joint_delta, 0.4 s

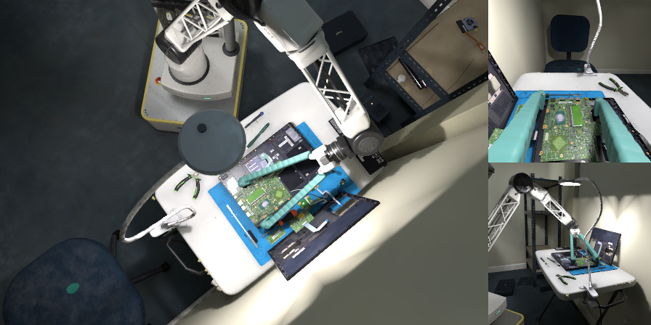R joints -58 29 100 124 -86 136, 713 403 49, 53 -70 -48, -81 -59 -5, 136. Torso joints 11. Camera 760 383 1074, -17 -3 -98, -12 99 -1

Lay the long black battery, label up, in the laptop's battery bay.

R500500501500501501500 T509
